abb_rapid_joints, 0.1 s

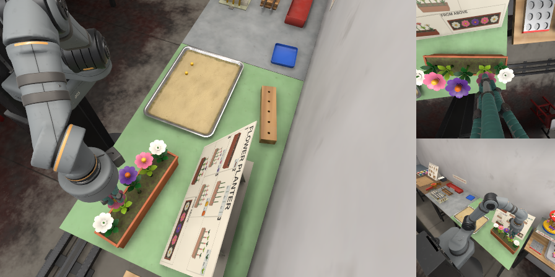R joints -14 67 27 96 -18 67 -109, 437 -264 201, 0 0 -100, 60 -80 0, 13. Torso joints 778. Base. Camera 715 -353 871, -15 45 -88, 93 37 3
MoveAbsJ [-14.0,67.5,27.2,96.0,-17.9,66.5,-108.8], vmax, fine, tool0;
g_MoveTo 13.3;
Set_torso [778.1];
Set_base [0.0,0.0,0.0];

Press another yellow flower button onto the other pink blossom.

MoveAbsJ [-14.1,67.5,27.7,96.1,-17.8,66.1,-108.5], vmax, fine, tool0;
g_MoveTo 8.4;
Set_base [0.0,-0.2,0.0];
